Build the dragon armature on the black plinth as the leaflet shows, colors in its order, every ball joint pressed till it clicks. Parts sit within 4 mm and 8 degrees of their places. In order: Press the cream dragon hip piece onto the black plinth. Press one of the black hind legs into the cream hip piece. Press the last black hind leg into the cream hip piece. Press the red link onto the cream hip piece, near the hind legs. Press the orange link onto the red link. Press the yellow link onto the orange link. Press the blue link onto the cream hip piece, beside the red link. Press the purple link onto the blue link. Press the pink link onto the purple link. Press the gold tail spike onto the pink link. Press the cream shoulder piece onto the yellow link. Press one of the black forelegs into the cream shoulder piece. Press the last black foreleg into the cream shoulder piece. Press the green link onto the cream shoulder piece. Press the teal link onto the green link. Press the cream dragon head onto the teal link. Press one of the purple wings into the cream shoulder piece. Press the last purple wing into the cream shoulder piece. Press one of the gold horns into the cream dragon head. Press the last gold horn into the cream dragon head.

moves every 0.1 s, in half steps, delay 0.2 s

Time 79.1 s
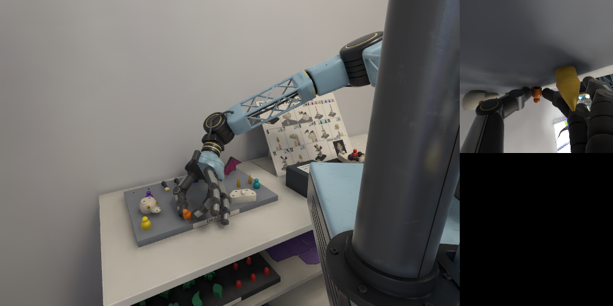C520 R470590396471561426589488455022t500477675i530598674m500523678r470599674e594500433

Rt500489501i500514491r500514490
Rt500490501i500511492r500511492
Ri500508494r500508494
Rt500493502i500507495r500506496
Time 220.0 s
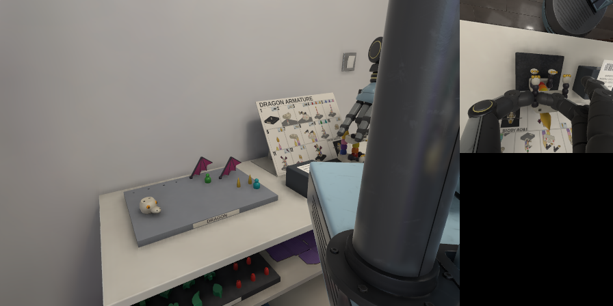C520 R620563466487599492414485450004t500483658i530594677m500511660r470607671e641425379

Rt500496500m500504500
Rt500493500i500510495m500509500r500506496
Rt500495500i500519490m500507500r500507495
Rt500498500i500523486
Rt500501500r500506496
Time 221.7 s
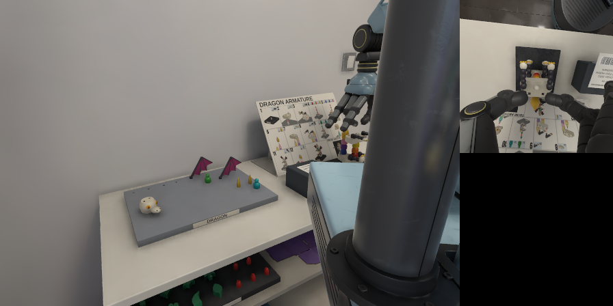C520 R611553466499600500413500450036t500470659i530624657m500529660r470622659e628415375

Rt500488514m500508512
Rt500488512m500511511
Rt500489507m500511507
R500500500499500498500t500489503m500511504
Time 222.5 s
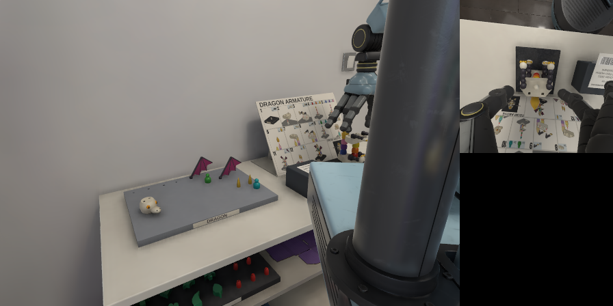C520 R611554466500600500414500450090t500441676i530624657m500555678r470622659e628415375

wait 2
R499514498
R499528498500498500500
R500536500
R500534500t500501500m500498500r500503498
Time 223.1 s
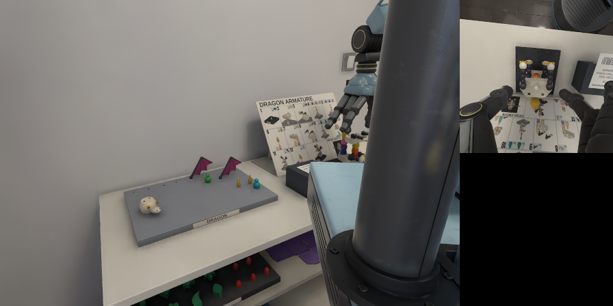C520 R611556466500600500414500450091t500442676i530624657m500556678r470622659e628416376

R499528498t500504500m500495500
R499522498
R502514499t500504500m500495500
R502508499t500504500m500495500
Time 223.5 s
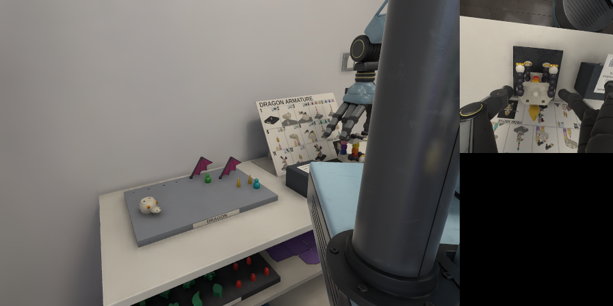C520 R611562466500600500414500449085t500444676i530624657m500553678r470624657e629418379

Rt500504500m500495500
Rt500505500m500495498
Rt500505499m500495495
Rt500501500m500499500
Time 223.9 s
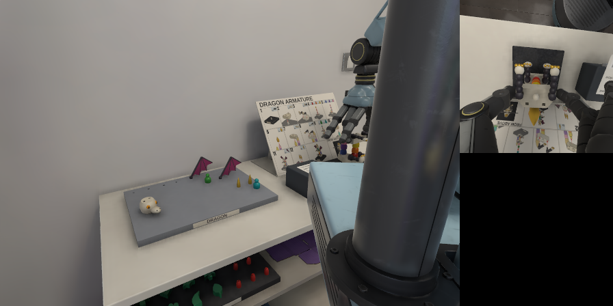C520 R611563466500600500414500449076t500448676i530624657m500547678r470625657e629419380

Rt500505500i500498502m500491501r500498502
Rt500511499i500494505m500482500r500493506
R500500500500504500500t500515498i500493506m500477497r500493506
R501500502500506500500i500492506r500492506
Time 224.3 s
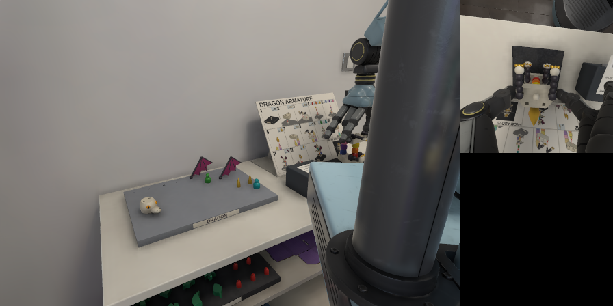C520 R611563466500600500414500449073t500449676i530622659m500546677r470622659e629419380

R501500502500508500500t500515498i500492506m500478495r500492506
R500500500500506500500i500492506r500492506
R500500500500504500500i500492505r500492505
Ri500492505r500492505
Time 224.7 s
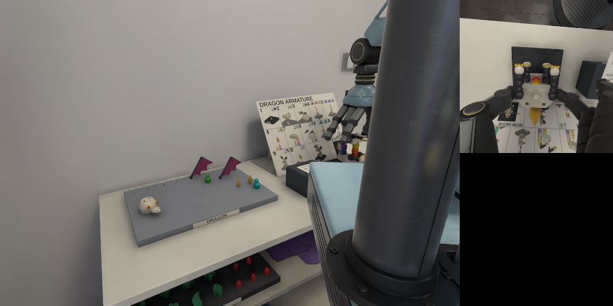C520 R611563466500600500412500453072t500450676i530612667m500546677r470612667e629419380

Ri500492505r500492505
Ri500492505r500492505
Ri500492504r500493504
hold
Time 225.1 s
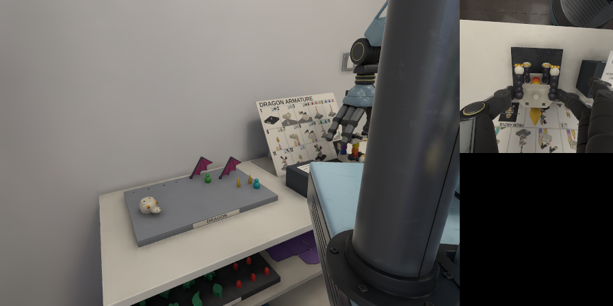C520 R611563466500600500411500453072t500450676i530602673m500546677r470603673e629419380

hold
Rt500507499i500501500m500489498r500500499
Rt500501500i500503499m500499500r500502499
Rt500499500i500502499m500500501r500502499
Rm500500501
Rt500499500m500500501
Rt500499500
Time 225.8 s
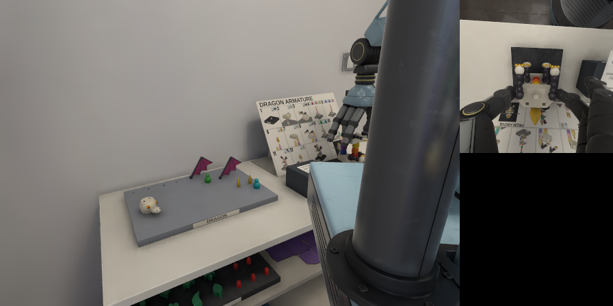C520 R611563466500600500411500453077t500448676i530599674m500548678r470600674e629419380

Rt500495500i500502499m500504500r500502499
Rt500491500i500513492m500509500r500513492
Rt500493500i500516490r500516490
Rt500496500i500516489m500505500r500516489
Rt500499500i500513490m500501500r500512491
Ri500509493r500508493
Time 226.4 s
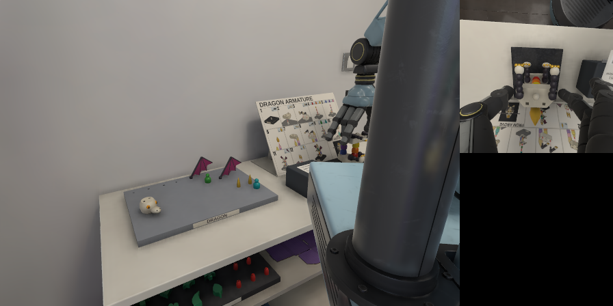C520 R611563466500600500411500454091t500441676i530612667m500556678r470613666e628419380

Ri500506495r500505496
Rr500503497
R500496500
R500488500i500501499
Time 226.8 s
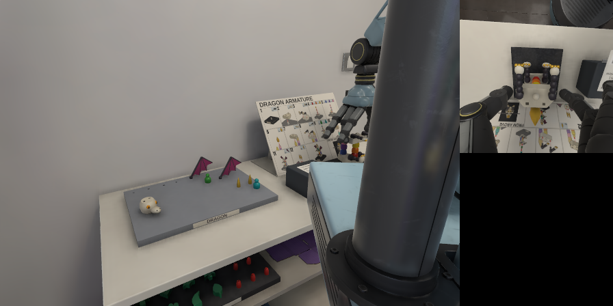C520 R611563466500600500411500454092t500441676i530623658m500556678r470624658e628419380

R500476500
R500464500
R500456500
R500454500
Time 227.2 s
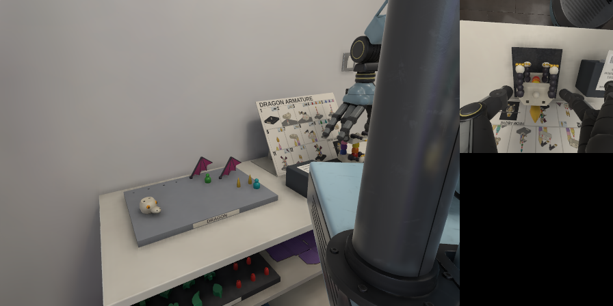C520 R611560466500600500411500454092t500441676i530624657m500556678r470624657e628417378

R500462500
hold
hold
hold
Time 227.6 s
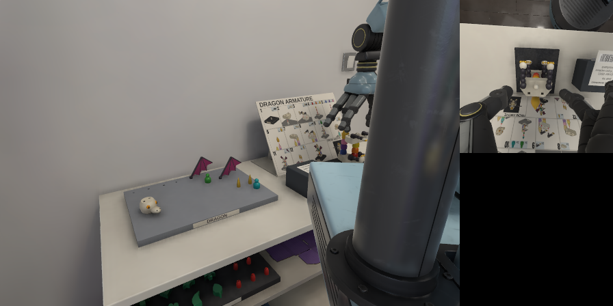C520 R611552466500600500411500454092t500441676i530624657m500556678r470624657e627414374

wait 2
Rt500495502m500505501
Rt500484503m500516502
Rt500475502m500526501
Rt500473499m500527499
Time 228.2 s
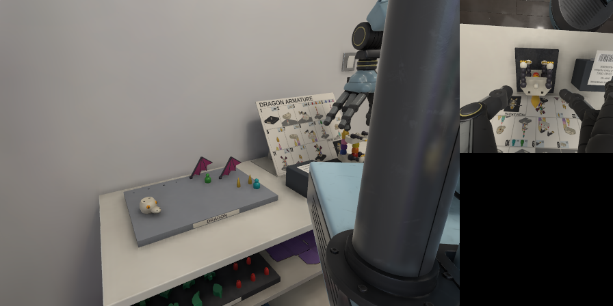C520 R611552466500600500411500454098t500438677i530624657m500560679r470624657e627414375

Rm500518498
Rt500489497
Rm500502499
Rt500498499
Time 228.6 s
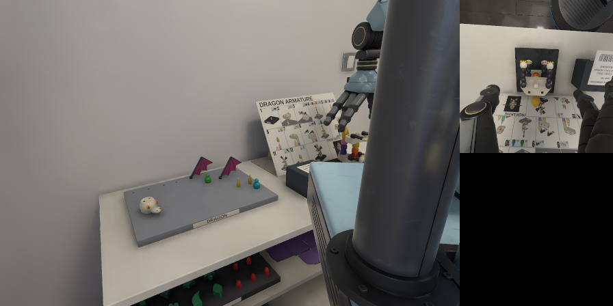C520 R611552466500600500411500454152t500410677i530624657m500590679r470624657e627414375

R497498499t500501500m500498500
R478492497500502500500t500505500m500495500
R454488495500506500500t500508500m500492500
R421492491501512502500t500509500m500491500
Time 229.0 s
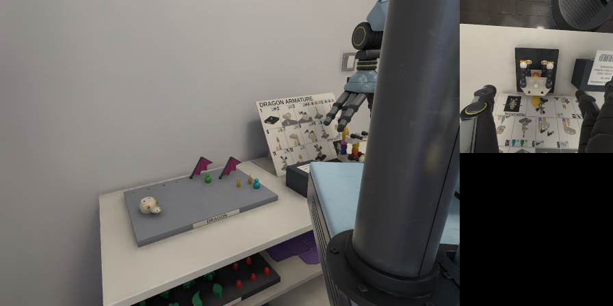C520 R611552466500600500411500454152t500409676i530624657m500589678r470624657e626414374

R399504488501516502500t500510499m500490499
R385514487499520503500t500509499m500490499
R383518487499522503500t500507500m500490500
R383520487499524503500t500506500m500490500
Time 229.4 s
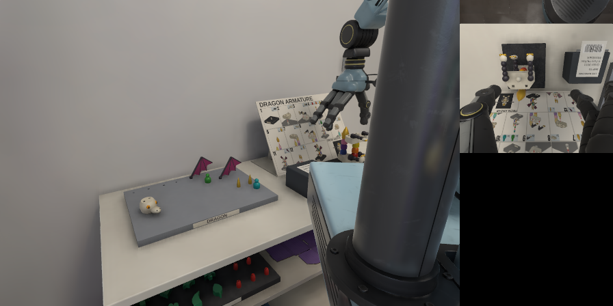C520 R595551464499600500408499462132t500421676i530624657m500576678r470624657e617411376

R385522487499524503500t500506500m500489500
R383522487499526504500t500507500m500489500
R385524487499526504500t500508499m500489500
R385524487501526504500t500508499m500489500
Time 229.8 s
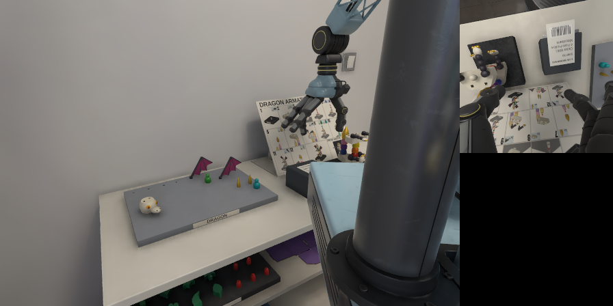C520 R571556461498600499402498478111t500428676i530624657m500563678r470624657e606412381

R383526487501526504500t500508500m500489500
R386528488501528504500t500509500m500489500
R386528488499528504500t500509500m500489500
R388528488499528504500t500510500m500488500
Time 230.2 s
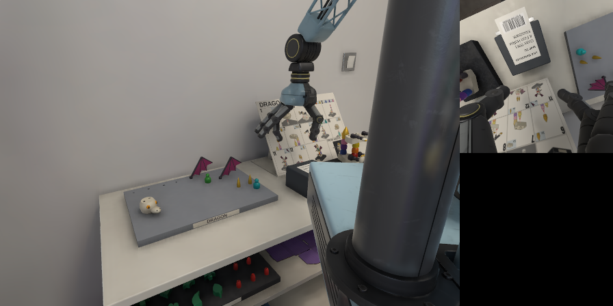C520 R548561458495600500400495497089t500437676i530624657m500550678r470624657e593413385

R385528487501526504500t500509500m500488500
R387528486501526504500t500509500m500488500
R385528485501526504500t500510500m500489500
R385530487501526504500t500511500m500495500
